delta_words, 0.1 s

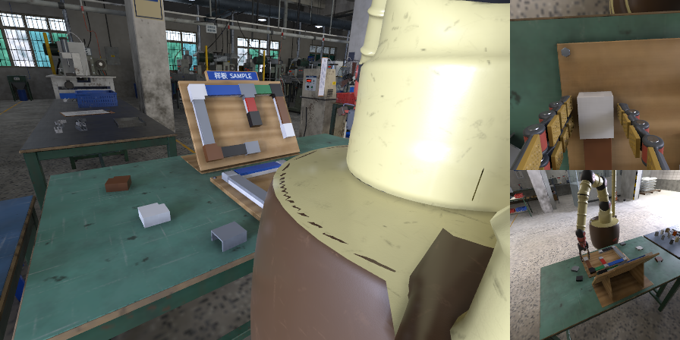R 315 268 732, 0 100 0, -83 0 -55, 58. Base. Camera 307, 1 36 93, 100 -2 0

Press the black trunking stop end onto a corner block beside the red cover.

R up 1 near 1 B500500500
